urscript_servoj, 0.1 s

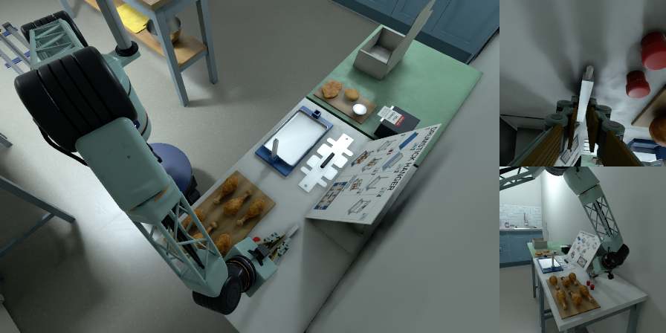R joints 11 62 86 59 57 -141, 913 68 29, 6 71 -70, -100 9 0, 13. Torso joints 224. Base. Camera 982 -157 956, -32 35 -88, 74 67 -1
servoj([0.1980, 1.0767, 1.5090, 1.0218, 0.9886, -2.4609])
rq_move(236)
set_torso([0.224])
set_base([0.000, 0.000, 0.0000])

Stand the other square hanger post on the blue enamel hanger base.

servoj([0.1898, 1.0428, 1.5313, 1.0205, 0.9887, -2.4407])
rq_move(255)
